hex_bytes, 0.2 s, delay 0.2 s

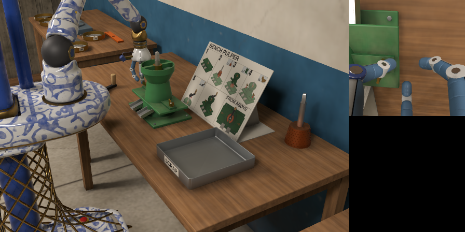R -150 686 1685, 3 100 -6, -1 6 100, 42, tips 0 -28 146, 26 15 147, -26 15 147. Base. Camera 1564, -1 46 89, 100 1 0

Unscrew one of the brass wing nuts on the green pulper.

7108117FB800800800AF4800800800800800800800800800800800800
